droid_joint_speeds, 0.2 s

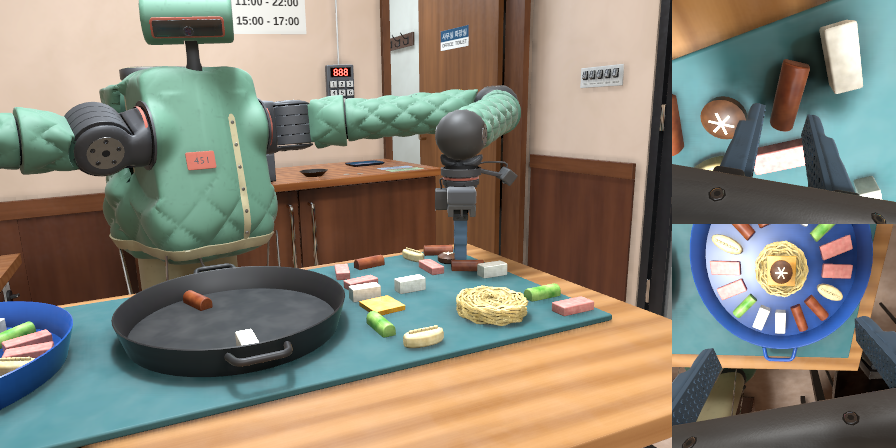R joints 154 87 -128 117 -75 111 -148, 534 -569 291, 0 0 -100, 0 -100 0, 110. L joints 95 52 -97 115 91 -86 106, 697 221 48, 0 0 -100, 69 -72 0, 32. Torso joints 571. Base. Camera 1332 -498 313, -80 56 -22, 58 81 -5

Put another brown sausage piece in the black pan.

[0.00, 0.00, 0.00, 0.00, 0.00, 0.01, 0.00, 0.00, 0.00, -0.01, -0.11, -0.01, -0.04, 0.10, 0.00, 0.73, -0.005, 0.000, 0.000, 0.00]
